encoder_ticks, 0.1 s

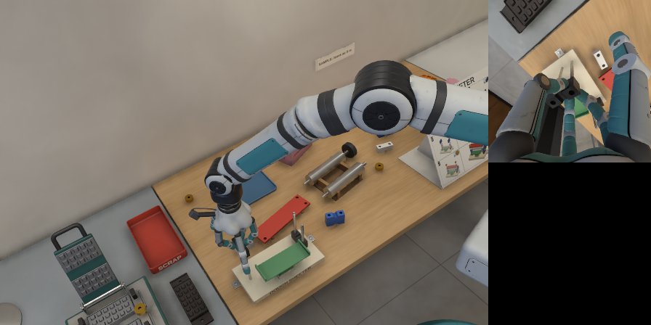R joints -29 70 62 2 49 131, 648 332 926, -2 1 -100, -23 -97 -1, 17, tips 0 -17 146, 89 -29 145, 10 13 146, -10 13 146, -88 -29 145. Torso joints 866. Base. Camera 85 706 1846, 57 -45 -69, -71 -70 -13
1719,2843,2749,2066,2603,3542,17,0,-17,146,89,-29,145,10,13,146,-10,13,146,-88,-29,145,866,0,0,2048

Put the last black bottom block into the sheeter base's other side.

1718,2851,2742,2064,2600,3546,3,0,-1,136,90,-29,145,8,2,139,-7,0,139,-89,-29,145,866,0,0,2048
